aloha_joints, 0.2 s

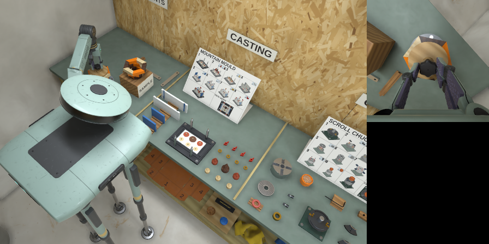R joints -96 106 75 63 82 110 169, 498 543 148, 0 0 -100, -65 76 0, 39. Torso joints 605. Base. Camera -213 -611 1318, 49 33 -81, 61 -79 5
[-1.683, 1.842, 1.317, 1.106, 1.428, 1.915, 2.949, 0.32, 0.605, 0.000, 0.000, 0.000]

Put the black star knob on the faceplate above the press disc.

[-1.679, 1.844, 1.317, 1.097, 1.428, 1.918, 2.954, 0.41, 0.605, 0.000, 0.000, 0.000]
